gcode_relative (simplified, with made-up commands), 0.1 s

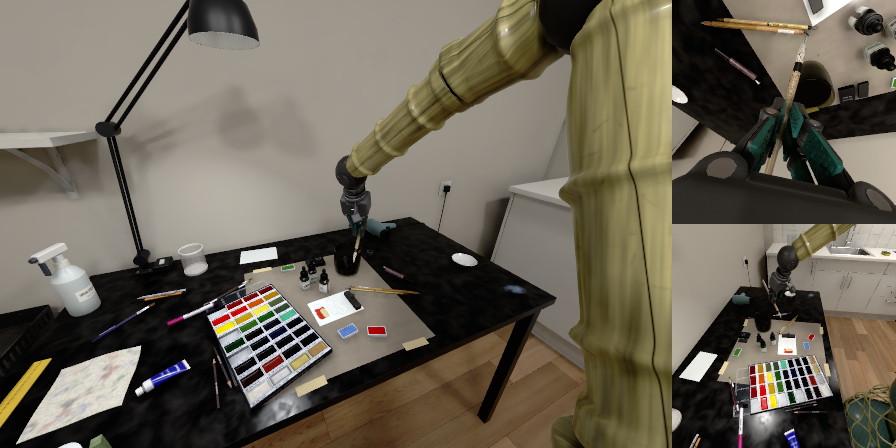R 799 -334 215, 33 -28 -90, 63 78 -1, 10. Base. Camera 138 -30 561, 86 -29 -42, -32 -95 0

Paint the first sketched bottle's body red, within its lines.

G91 G1 X-21.9 Y4.4 Z-9.2 A0.2 B0.6 C1.1 S0.1
